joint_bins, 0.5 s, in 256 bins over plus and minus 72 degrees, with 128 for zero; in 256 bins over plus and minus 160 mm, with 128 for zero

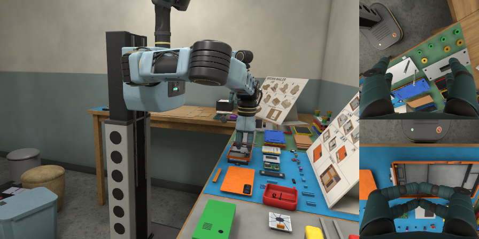R joints 95 29 -107 112 89 -75 -9, 394 -59 29, 1 0 -100, -2 100 0, 0, tips 19 -7 108, 19 7 108, -19 8 109, -19 -8 109. L joints 33 107 -26 130 106 -86 -89, 331 370 154, 0 0 -100, 50 87 0, 112, tips 19 66 131, 19 -66 131, -19 -66 131, -19 66 131. Torso joints 627. Base. Camera 454 -912 321, -33 92 -21, 94 34 1

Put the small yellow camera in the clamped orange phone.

128 128 128 128 128 128 129 0 128 128 128 128 128 128 128 128 128 128 128 128 128 128 128 128 128 128 128 255 128 128 128 128 128 128 128 128 128 128 128 128 128 128 128 128
